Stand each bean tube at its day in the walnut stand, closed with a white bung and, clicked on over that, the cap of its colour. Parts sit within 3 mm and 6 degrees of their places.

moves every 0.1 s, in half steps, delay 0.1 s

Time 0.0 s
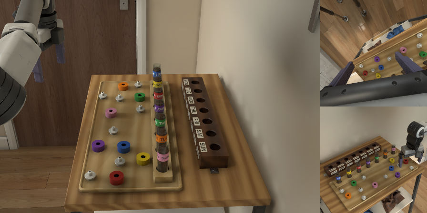C532 R431612475499600500524500597110e432582389

hold
B500502500
B501506500
B502511500
B503517500
B504523500
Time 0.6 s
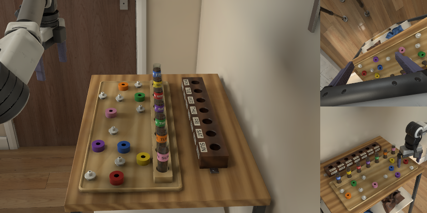C532 R432612478500600500524500597110e432582391

B505528500
B506532501
B507536501
B507539500
B508541500
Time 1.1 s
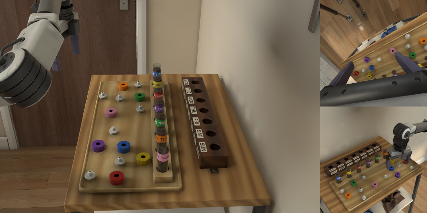C532 R439612493500600500524500597110e439582405

B508543500
B508544500
B508543500
B508542501
B507541501
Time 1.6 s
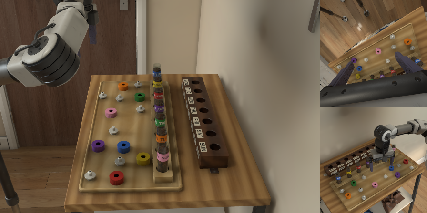C532 R448612514499600500524500597110e448582426

B506538500
B506535500
B506531500
B505526500
B504521500
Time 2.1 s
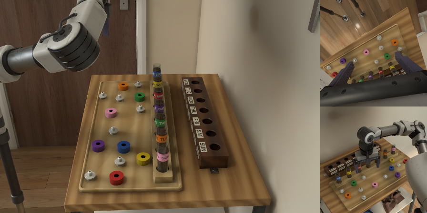C532 R455612531499600500524500597110e456582445

B503516500
B502510500
B501505500
hold
hold
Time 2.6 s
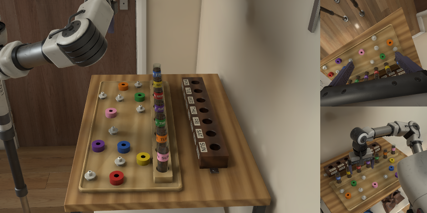C532 R458612538499600500524500597110e459582451

hold
hold
R520512501500498500487
R543526503500496500466
R565540505500494500500e499500498
R579546507500494500460e499498498
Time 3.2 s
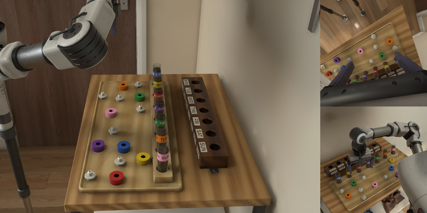C532 R462615538499600500523500597110e460584452

R585548506500494500460
R585552506500492500460
R585554506501492497461
R584554507501492497500
R581554506500492500500
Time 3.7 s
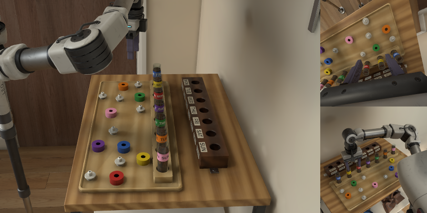C532 R484628539499600500516500599054e463589453

R578554506500494500500
R561550505501496497500
R543540503501496497500
R521522503
hold
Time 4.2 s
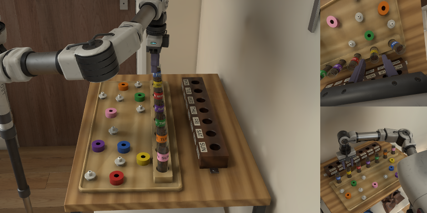C532 R501641540499600500511500599044e466596458

hold
hold
hold
R503518498
R504536495
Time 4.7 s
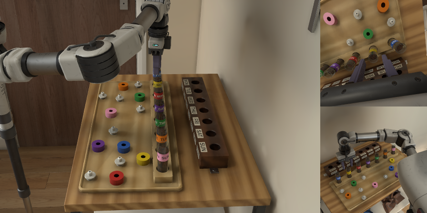C532 R502642540500600500511500599044e467597458

R502546496
R500542500500500500481
R500528500
R500512500
hold
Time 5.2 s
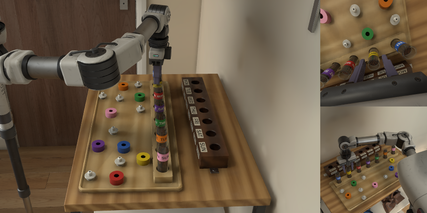C532 R503651540500600500511500599044e467601457

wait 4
R500500500500500500494
hold
hold
R500474500
R503446501
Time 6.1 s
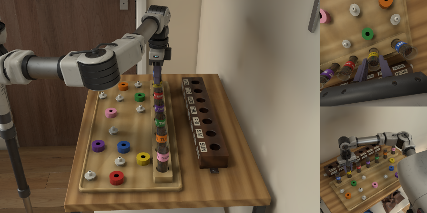C532 R503652540500600500511500599029e467601457

R508422497
R521418491
R553446482
R580484473
R595508466500498500500
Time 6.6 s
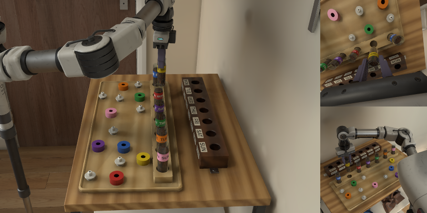C532 R508635538500600500511500599029e466594459

R597514465
R597516465
R595516466
R579514471499498498500
R558508479
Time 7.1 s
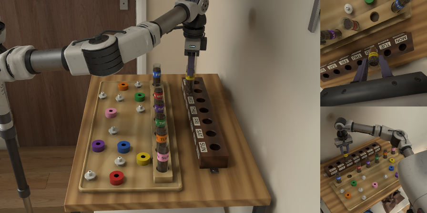C532 R530638530499600501510499599029e469596467

R531504489
hold
hold
R500500500
R500502500
R501516502
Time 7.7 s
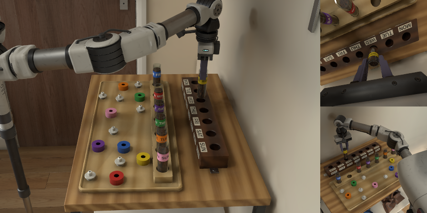C532 R540640526500600500509500600029e470597471

R501532502
R500540500
R498540501
R498538501
R500534500
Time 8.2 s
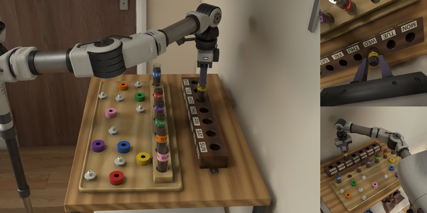C532 R541647526500600500509500600029e470601470

R500520500
R500508500
hold
hold
R500504500501500502515
hold
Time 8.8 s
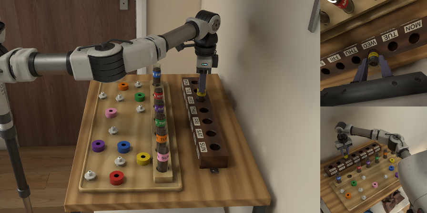C532 R540651526500600500509500600029e471603470

hold
hold
hold
hold
R500486500
R500462500
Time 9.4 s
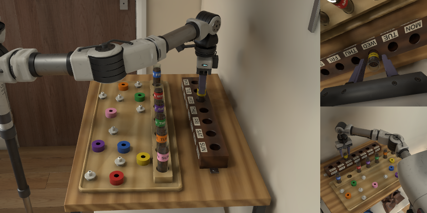C532 R540652526499600501509499600044e471603470

R494438499
R486422497
R464426493
R432452488500502500500
R410482483
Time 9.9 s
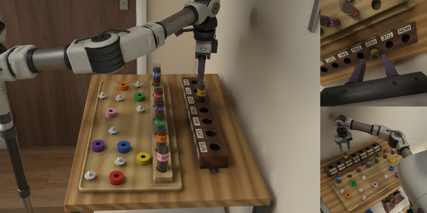C532 R537637525500600501509499600044e469595468

R401502481
R402514483
R405524484500502500500
R417530488e478520445
R438532490
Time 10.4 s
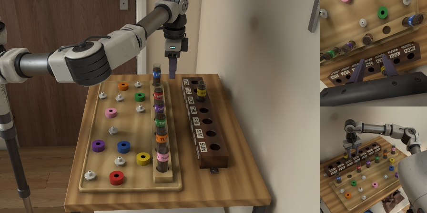C532 R513637521501600500510500599044e462594448

R462526494
R483514497
hold
hold
R501520502
